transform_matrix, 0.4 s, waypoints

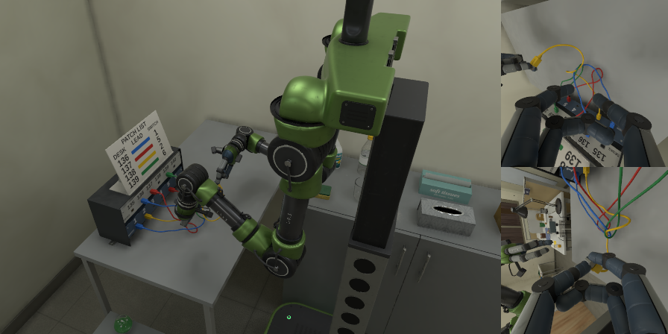R 467 -74 1076, 10 81 -58, 11 -59 -80, 0, tips 0 1 140, 12 14 146, -12 -21 98. L 468 117 1088, 25 -57 -78, 11 82 -56, 4, tips 0 21 146, 12 -23 146, -12 22 97. Base. Camera -89 918 1998, 31 -74 -60, -92 -39 0
right matrix: 0.990 0.108 0.095 0.467 -0.013 -0.591 0.806 -0.074 0.144 -0.799 -0.584 1.076; gripper: 0.000; thumb: 0.000 0.001 0.140; index: 0.012 0.014 0.146; middle: -0.012 -0.021 0.098
left matrix: -0.963 0.105 0.249 0.468 -0.059 0.818 -0.572 0.117 -0.264 -0.565 -0.782 1.088; gripper: 0.004; thumb: 0.000 0.021 0.146; index: 0.012 -0.023 0.146; middle: -0.012 0.022 0.097
base: 0.000 0.000 0.000

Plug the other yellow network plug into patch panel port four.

right matrix: 0.833 -0.540 0.119 0.510 -0.332 -0.316 0.889 -0.121 -0.442 -0.780 -0.443 1.067; thumb: 0.000 0.014 0.133; index: 0.012 -0.012 0.132; middle: -0.012 -0.021 0.097
left matrix: -0.908 0.267 0.324 0.470 0.072 0.859 -0.506 0.026 -0.414 -0.436 -0.799 1.098; index: 0.012 -0.024 0.146; middle: -0.012 0.021 0.097
